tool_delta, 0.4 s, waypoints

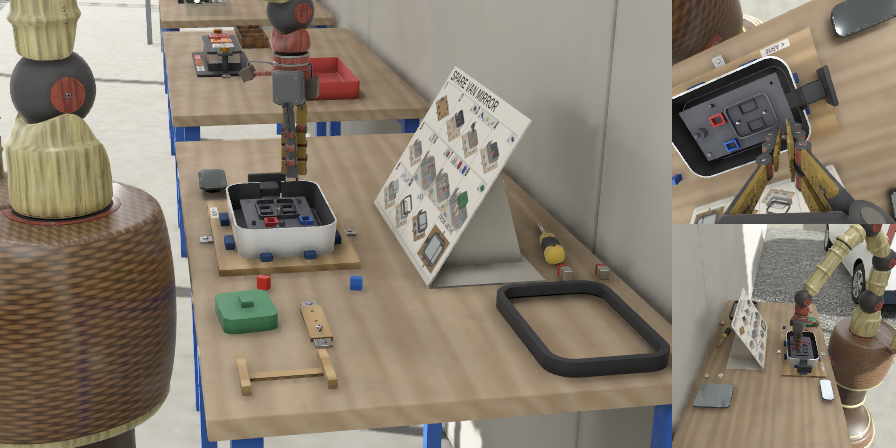R -74 553 1881, 1 100 -1, 16 1 99, 8. Base. Camera 658, 0 33 94, 100 -1 0

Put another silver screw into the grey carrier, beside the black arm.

R501508546499501499498 B500500500
